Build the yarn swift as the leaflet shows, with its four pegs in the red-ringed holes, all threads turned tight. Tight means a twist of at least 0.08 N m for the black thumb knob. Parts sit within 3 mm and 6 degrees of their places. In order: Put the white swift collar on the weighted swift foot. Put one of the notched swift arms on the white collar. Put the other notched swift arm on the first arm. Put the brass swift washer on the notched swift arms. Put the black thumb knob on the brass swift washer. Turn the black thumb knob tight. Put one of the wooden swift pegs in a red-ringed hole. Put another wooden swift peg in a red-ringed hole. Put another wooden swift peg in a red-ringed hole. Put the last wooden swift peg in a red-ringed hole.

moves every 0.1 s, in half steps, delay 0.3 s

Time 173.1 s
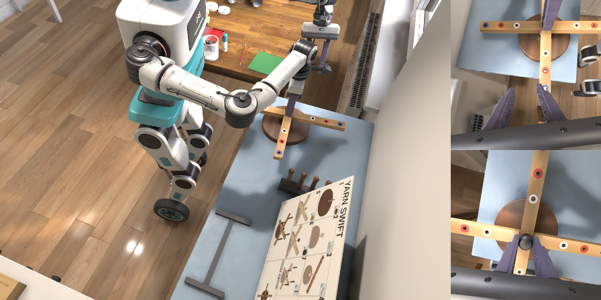C555 R563726451500600500465500407029e513664395 L589715494496593464401500511048e543671572

R500500500500602500500
R500500500500600500500
R500500500500598500500
R500500500501584502500
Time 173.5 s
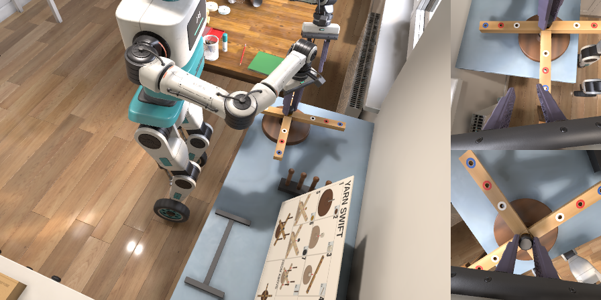C555 R563726451500600500409500458029e513665395 L589715494496593464401500511048e543671572

R502500499501564502500
R502500499500536500500
R502500499500512500511
hold
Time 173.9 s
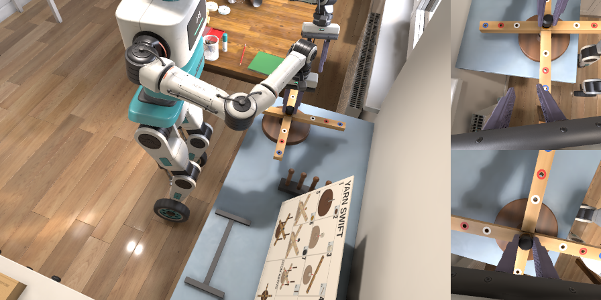C555 R563726451500600500404500528029e513667396 L589715494496593464401500511048e543671572

hold
hold
hold
hold
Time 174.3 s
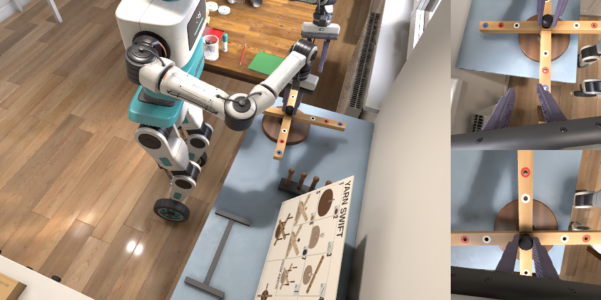C555 R563726451500600500410500543029e512667396 L589715494496593464401500511048e543671572

R498500501
hold
hold
hold
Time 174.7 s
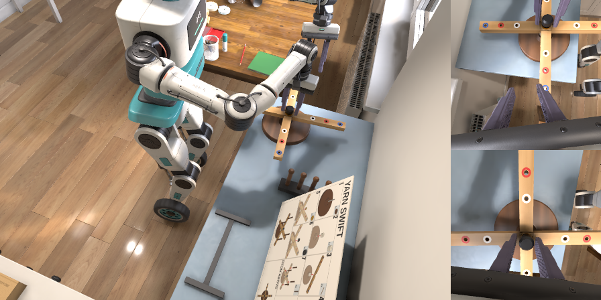C555 R564726451500600500410500543040e513667396 L589715494496593464401500511048e543671572

R500500500500474500500
R500500500500446500500
R500500500500424500500
R500500500500408500500
R500500500500400500500
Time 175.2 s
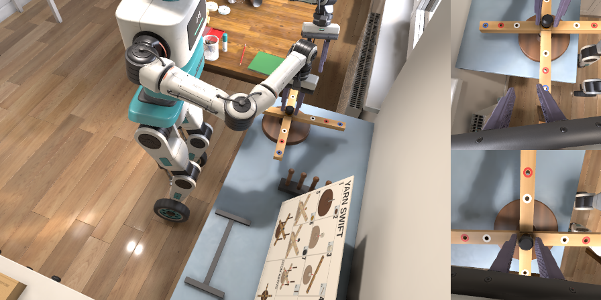C555 R563726451500600500407500536040e513667396 L589715494496593464401500511048e543671572

R500500500500398500500
R500500500502398499500
R500500500502400499500
R500500500500400500500
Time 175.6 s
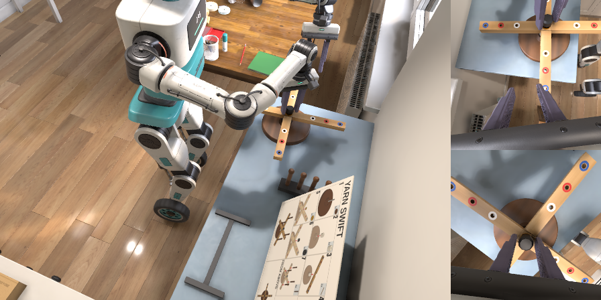C555 R563726451500600500405500470040e513665396 L589715494496593464401500511048e543671572

R500500500499400498500
R500500500499398498500
R500498500500398500500
R500498500500400500500
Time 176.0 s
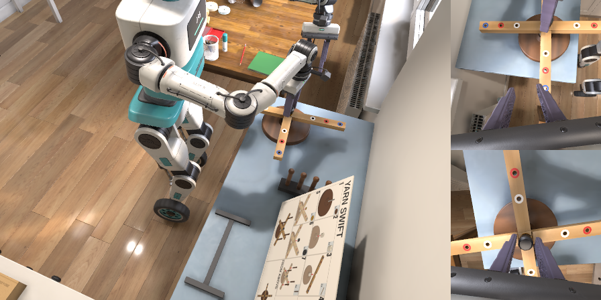C555 R563726451500600500452500412040e513664395 L589715494496593464401500511048e543671572

R500500500500400500500
R500502500500398500500
R500500500500398500500
R500500500500400500500
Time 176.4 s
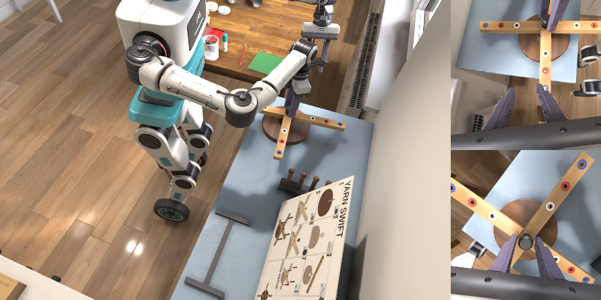C555 R563725451500600500528500404040e513662395 L589715494496593464401500511048e543671572

R502500499500400500500
R502500499500400500500
R500500500500400500500
R500500500501398502500
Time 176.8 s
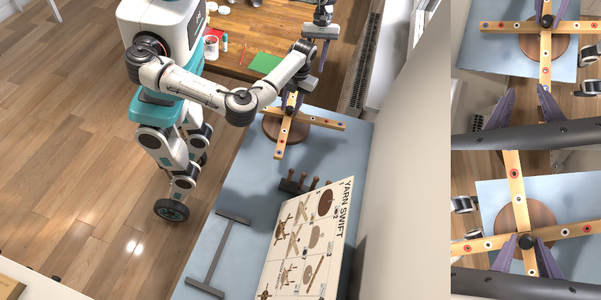C555 R563726451500600500587500451040e513661395 L589715494496593464401500511048e543671572

R500500500501398502500
R500500500500400500500
R498500501499400498500
R500500500500398500500
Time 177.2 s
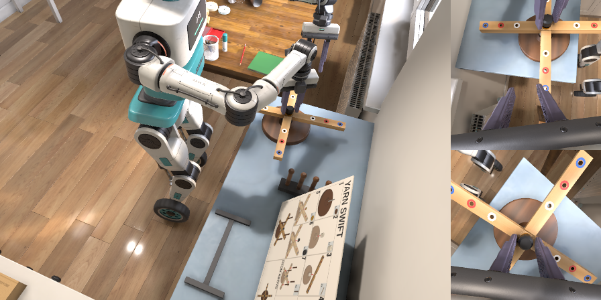C555 R564726451500600500597500525040e513660395 L589715494496593464401500511048e543671572

R502500499500398500500
R500500500500400500500
R498500501500402500500
R500500500500416500500
